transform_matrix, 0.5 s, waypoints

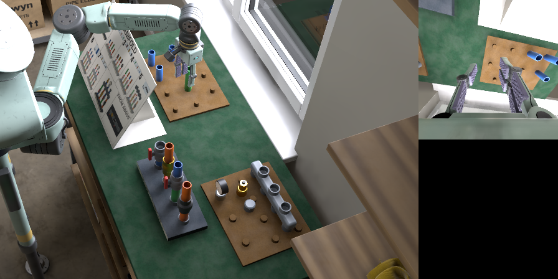R 723 147 942, -1 -1 -100, -19 98 0, 46. Base. Camera 121 -1113 2431, 30 53 -79, 91 -40 8
matrix: -0.982 -0.190 -0.007 0.723 -0.190 0.982 -0.006 0.147 0.008 -0.004 -1.000 0.942; gripper: 0.046
base: 0.000 0.000 0.000

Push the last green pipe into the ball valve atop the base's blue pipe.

matrix: -0.971 -0.240 0.003 0.781 -0.240 0.971 0.000 0.248 -0.003 0.000 -1.000 0.900
